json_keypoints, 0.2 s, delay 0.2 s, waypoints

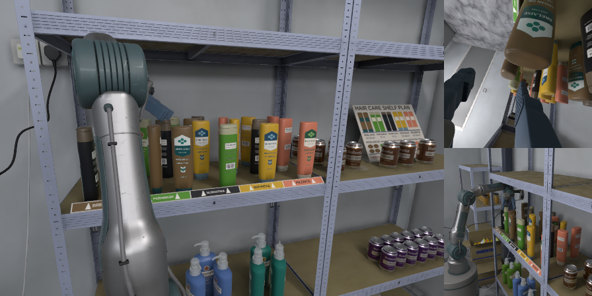R 480 -89 1265, -14 -80 -58, 99 -17 -1, 74. Base. Camera -301 -26 1333, 93 -29 -22, -29 -96 1
{"arm": {"points": [497.0, 6.8, 1335.1, 433.6, -81.5, 1265.7, 526.6, -97.3, 1265.0]}, "base": [0.0, 0.0, 0.000]}

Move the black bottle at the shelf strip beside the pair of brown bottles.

{"arm": {"points": [498.1, 10.4, 1337.0, 430.2, -77.6, 1268.8, 531.0, -95.2, 1267.8]}, "base": [0.0, 0.7, 0.000]}
